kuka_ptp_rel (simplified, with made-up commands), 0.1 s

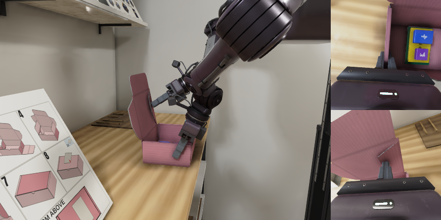R joints 65 43 -121 112 31 -61 98, 507 -102 965, 83 8 -56, -7 -96 -26, 0. L joints 47 35 -95 102 -39 -58 127, 405 73 842, 42 -2 -91, -6 -100 0, 9. Torso joints 865. Base. Camera 339 826 1137, 13 -97 -20, -99 -14 2

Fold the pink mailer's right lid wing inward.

R: PTP_REL {A1 0.71, A2 -0.04, A3 -1.41, A4 2.00, A5 0.41, A6 -1.27, A7 0.08}
R: GRIP(0.2)
L: PTP_REL {A1 0.13, A2 0.27, A3 -0.17, A4 0.23, A5 0.38, A6 0.20, A7 -0.20}
L: GRIP(0.0)
